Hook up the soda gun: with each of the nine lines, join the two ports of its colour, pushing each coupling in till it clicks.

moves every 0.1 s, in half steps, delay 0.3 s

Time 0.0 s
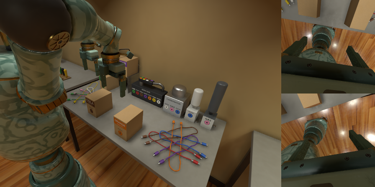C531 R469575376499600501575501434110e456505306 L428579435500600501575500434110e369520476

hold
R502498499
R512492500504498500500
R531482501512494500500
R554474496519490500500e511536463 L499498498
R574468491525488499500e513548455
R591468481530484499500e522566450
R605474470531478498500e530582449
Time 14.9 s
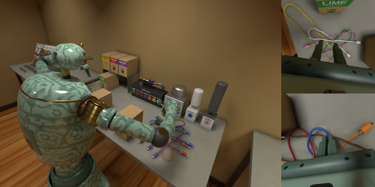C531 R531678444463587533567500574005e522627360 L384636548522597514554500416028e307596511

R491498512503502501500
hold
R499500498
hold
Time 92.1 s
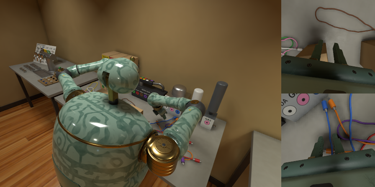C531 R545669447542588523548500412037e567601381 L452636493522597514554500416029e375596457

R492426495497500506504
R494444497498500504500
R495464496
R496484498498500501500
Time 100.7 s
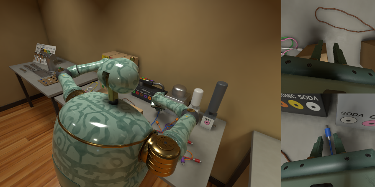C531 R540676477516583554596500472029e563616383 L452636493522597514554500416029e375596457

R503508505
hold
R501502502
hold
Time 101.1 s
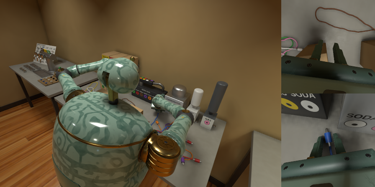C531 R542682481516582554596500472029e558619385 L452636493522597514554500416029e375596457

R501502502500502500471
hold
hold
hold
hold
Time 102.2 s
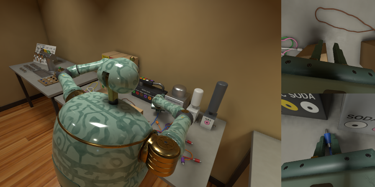C531 R541682481516582554596500471016e558620385 L453636493522596514554500416029e376596457

R499434463484504505500 L597480496509504488496
R510438450487510505500e532450483 L604480494510504485500
R523448437492516502500e544452469 L608478494509504483500
R538468426500522500500e553464457 L605480496510504485500
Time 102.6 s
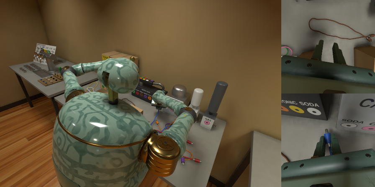C531 R541672478516585550596500471016e561614384 L467633493529594517552500414026e384593462

R549480422505526497500 L605478496510504485496
R558490421509528495500 L606478495509504483500
R557496427510528494500 L606478495509504483500e570488512
R550506447509524495500 L605478496510504485500e575490509
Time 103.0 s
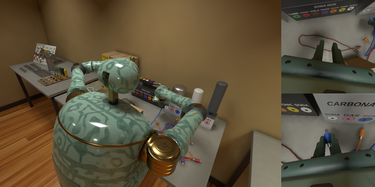C531 R546661465519587545592500461016e571604377 L490629492539590522549500413022e398589467

R544516469507518496500 L605476496510504485496e577494505
R537530492503510498500 L605478496509504483500e575498502
R529536510502504499500 L604478494509504483500e573502498
R524538521 L605478496509504483500e580502494
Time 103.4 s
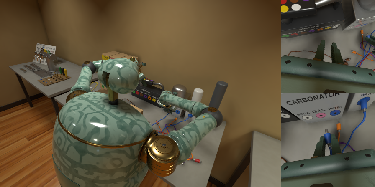C531 R558660450531583546582500443016e581601366 L513624491549583526546500411018e415587470

R518530522 L605476496509504483496e577502489
R511520514 L605476493509504483500e581506484
R507512508500500500500 L604476494509504483500e581508480
L604476494509504483500e582510474
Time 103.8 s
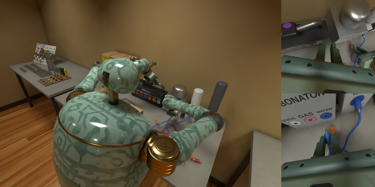C531 R565668452534582545580500440016e581606365 L536620490559576528544500410014e433587470

R500502500 L605478496509504483500e583510467
R500498500 L596486497509504483500e580516467
L582494498508504486503
L564504502506502490500
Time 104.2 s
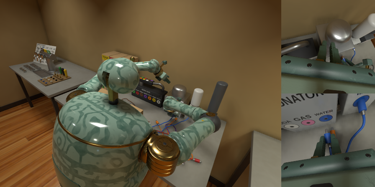C531 R567672454534582545580500439016e580609366 L560615488568567530541500409010e451588465

L543512502503500494500
L523512503502500496495
L509512504
L504514502
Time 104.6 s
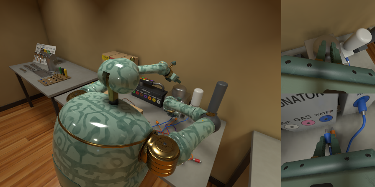C531 R567672454534582545580500439016e580609366 L578614488575559530538500407013e467592457

L500516500
L499514498
L498508501
hold
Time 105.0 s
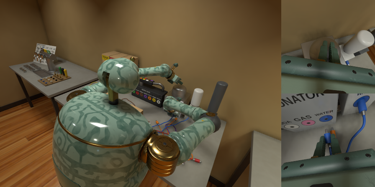C531 R567671454534582545580500439016e580609366 L582617488576558531538500407007e470595455

hold
L499500498
hold
hold
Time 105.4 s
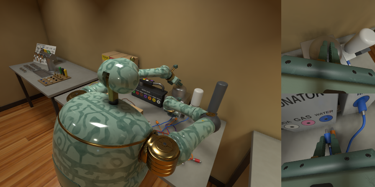C531 R567672454534582545580500439016e580609366 L582620488576558531538500408007e470596455

L500506500
L500512500
L499518498
L500522500
L501524502
L501524502
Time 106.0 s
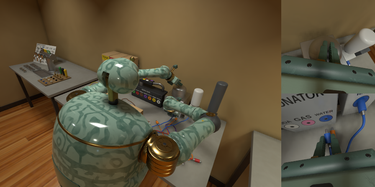C531 R567671454534582545580500439016e580609366 L582620488576557531538500408007e470596456

hold
hold
R512498509
R523496515500502500500 L501528502
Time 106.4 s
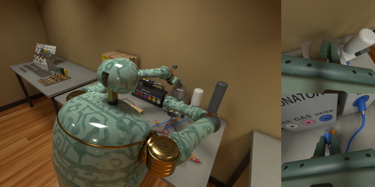C531 R566671454534582545580500439016e580609366 L581620488577556531538500408007e469596456

R520498518 L501532502
R516500519 L501534502
R512500516
R511500514 L502536503
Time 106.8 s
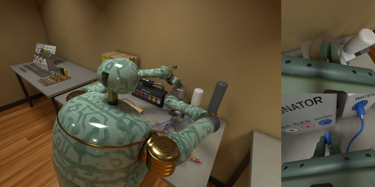C531 R569671456535582545579500439016e580609367 L581620488577555532538500407007e469596456

R511500514
R511502514
R508502509
hold
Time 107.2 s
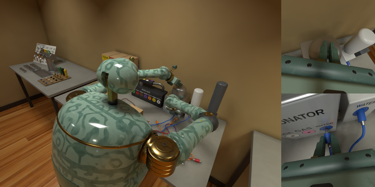C531 R571671459535582545579500439016e579609368 L581620488578555532538500408007e469597456

L502538503
hold
R506500506
R509500511
R512500516
R516500519
R517500520
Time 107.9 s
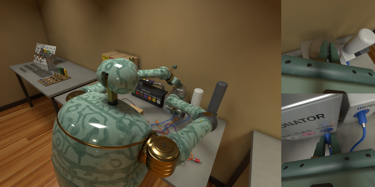C531 R572671459535582545579500439016e578610369 L581620488578554532538500408007e469597456

R519500524 L503540505
R522500526
hold
R518500522 L504542507
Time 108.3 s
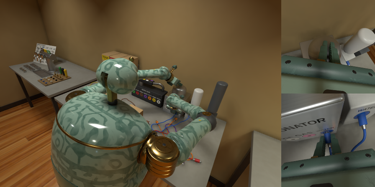C531 R573671460534583544579500439016e577610370 L581620487578555532538500407007e469597456

hold
hold
hold
hold
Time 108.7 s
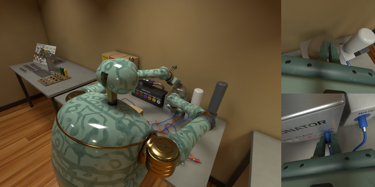C531 R574671462534583543579500438016e577610371 L581620487578554532538500407007e469597456

R515500521
R518500522
R518500522
hold
hold
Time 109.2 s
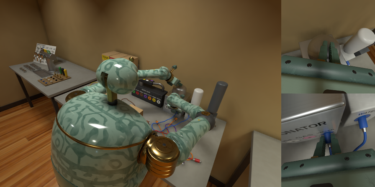C531 R574671462534584543579500438016e576610371 L581620487578554532538500408007e469597456

hold
R505500509
R498500501
R497500499
